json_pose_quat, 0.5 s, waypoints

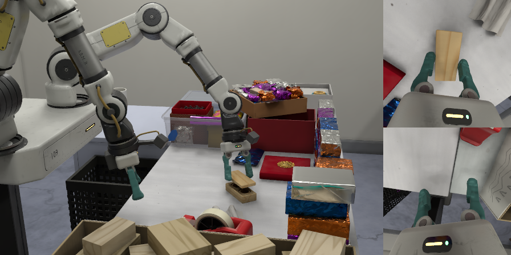R 351 -109 134, 19 7 -98, 39 -92 1, 72. L 547 167 59, 16 -30 -94, -88 -47 0, 44. Camera 710 -1063 605, -22 92 -31, 97 22 -2
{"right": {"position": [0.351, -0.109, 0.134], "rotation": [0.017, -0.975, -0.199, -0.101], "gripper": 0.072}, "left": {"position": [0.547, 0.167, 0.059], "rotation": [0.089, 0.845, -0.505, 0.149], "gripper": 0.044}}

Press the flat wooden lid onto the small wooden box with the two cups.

{"right": {"position": [0.351, -0.110, 0.134]}, "left": {"position": [0.549, 0.164, 0.039], "rotation": [0.089, 0.846, -0.504, 0.149], "gripper": 0.028}}
